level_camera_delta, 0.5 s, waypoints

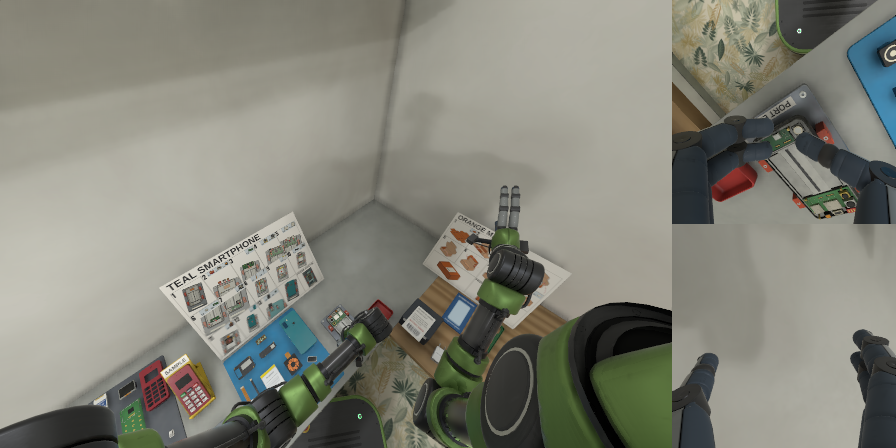R 469 433 456, 34 -19 92, -33 -94 -8, 126, tips 0 -75 146, 12 74 147, -12 74 147. L 77 903 232, 15 99 3, -99 15 -2, 19, tips 0 19 130, 12 -17 131, -12 -17 130. Base. Camera 1707, 0 73 68, 100 0 0

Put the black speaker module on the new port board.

R500500500500500500500t500500500i500500500m500500500 L468498470502399480499t500500500i500500500m500500500 B500500500
